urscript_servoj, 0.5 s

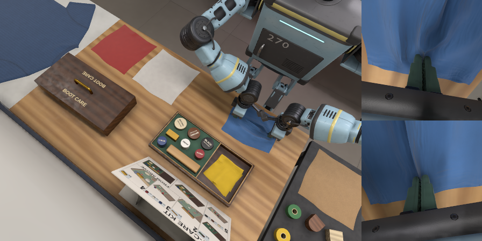R joints 110 12 -121 111 -101 61 6, 351 -33 14, 0 0 -100, 100 9 0, 2. L joints 112 33 -126 123 72 -60 8, 346 149 14, 0 0 -100, -100 -8 0, 2. Torso joints 465. Base. Camera 926 -31 969, -37 -19 -91, -56 82 6
servoj([1.9270, 0.2178, -2.1189, 1.9405, -1.7645, 1.0562, 0.1090]) # right
rq_move(251) # right
servoj([1.9516, 0.5745, -2.1935, 2.1431, 1.2572, -1.0559, 0.1471]) # left
rq_move(250) # left
set_torso([0.465])
set_base([0.000, 0.000, 0.0000])

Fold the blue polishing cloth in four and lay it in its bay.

servoj([2.0162, 0.2591, -2.0368, 1.9718, -1.6309, 1.1241, 0.0481]) # right
rq_move(255) # right
servoj([2.0653, 0.6124, -2.1271, 2.1881, 1.4104, -1.1228, 0.0791]) # left
rq_move(243) # left
